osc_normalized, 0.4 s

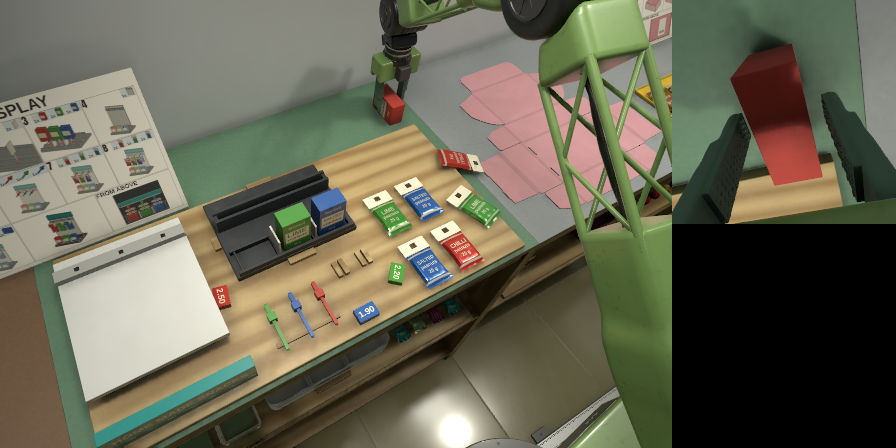R 988 -257 41, 0 0 -100, -12 -99 0, 58. Base. Camera 323 420 806, 45 -36 -82, -57 -82 5

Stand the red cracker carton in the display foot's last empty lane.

[0.022, -0.002, -0.093, 0.000, 0.000, 0.000, -0.11, 0.000, 0.000, 0.000]
